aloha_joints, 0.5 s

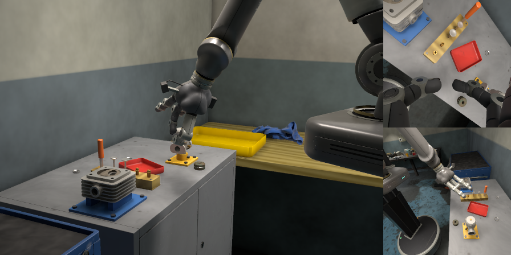R joints -13 22 3 129 -18 1 59, 575 151 145, 44 14 -89, 82 -47 33, 19, tips 0 -22 157, 30 124 158, 0 20 160, -30 124 158. Torso joints 887. Camera -292 917 436, 70 -68 -22, -69 -72 2
[-0.228, 0.390, 0.056, 2.249, -0.306, 0.023, 1.031, 0.12, 0.000, -0.022, 0.157, 0.030, 0.124, 0.158, 0.000, 0.020, 0.160, -0.030, 0.124, 0.158, 0.887]

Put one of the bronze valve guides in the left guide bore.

[-0.193, 0.494, 0.131, 2.182, -0.104, -0.035, 1.216, 0.12, 0.000, -0.022, 0.157, 0.030, 0.125, 0.157, 0.000, 0.020, 0.160, -0.030, 0.125, 0.157, 0.887]
